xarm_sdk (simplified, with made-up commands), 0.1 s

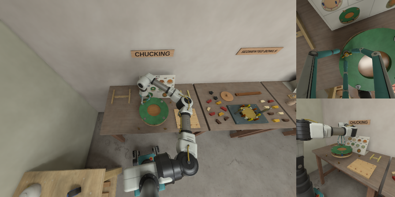R 614 -66 113, 1 1 -100, -83 -56 -1, 46, tips 0 -29 199, 25 15 199, -26 15 200. Base. Head -10 58. Camera 91 -18 1006, 52 -9 -85, -17 -98 0
arm.set_servo_cartesian([613.5, -65.8, 113.0, -179.5, 0.2, -56.1])
arm.set_gripper_position(223)
arm.move_thumb(0.0, -29.0, 199.3)
arm.move_index(25.2, 14.8, 199.4)
arm.move_middle(-25.7, 14.7, 199.7)
base.move(0.0, 0.0, 0.0)
head.move(-10.0, 58.0)

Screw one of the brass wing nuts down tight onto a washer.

arm.set_servo_cartesian([617.4, -62.2, 113.8, -179.5, 0.2, -46.1])
arm.set_gripper_position(226)
arm.move_thumb(0.0, -29.3, 199.3)
arm.move_index(25.1, 14.7, 199.5)
arm.move_middle(-26.4, 14.8, 199.2)
base.move(-0.1, 0.2, 0.0)
head.move(-9.9, 58.0)
